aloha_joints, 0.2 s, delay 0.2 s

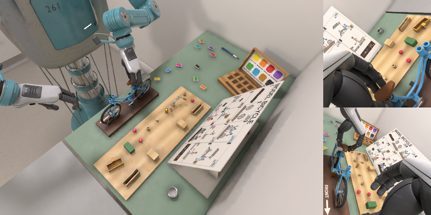R joints 8 50 -3 127 77 -72 -11, 372 -220 233, -2 23 -97, 67 73 16, 44, tips 15 17 125, 24 77 126, 7 76 125. L joints 36 19 -58 120 12 -98 50, 395 39 163, -4 2 -100, -97 23 5, 22, tips 15 -26 124, 24 -63 125, 7 -63 125. Torso joints 404. Base. Camera 797 -277 735, -34 43 -84, 74 67 5
[0.628, 0.325, -1.005, 2.103, 0.215, -1.704, 0.876, 0.23, 0.015, -0.026, 0.124, 0.024, -0.063, 0.125, 0.007, -0.063, 0.125, 0.140, 0.874, -0.056, 2.221, 1.342, -1.251, -0.194, 0.46, 0.015, 0.017, 0.125, 0.024, 0.077, 0.126, 0.007, 0.076, 0.125, 0.404, 0.000, 0.000, 0.000]

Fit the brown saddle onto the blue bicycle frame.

[0.615, 0.331, -1.009, 2.095, 0.204, -1.677, 0.879, 0.07, 0.016, -0.040, 0.121, 0.023, -0.059, 0.123, 0.007, -0.056, 0.122, 0.141, 0.873, -0.056, 2.219, 1.343, -1.251, -0.196, 0.46, 0.016, 0.017, 0.125, 0.024, 0.077, 0.125, 0.007, 0.076, 0.125, 0.404, 0.000, 0.000, 0.000]
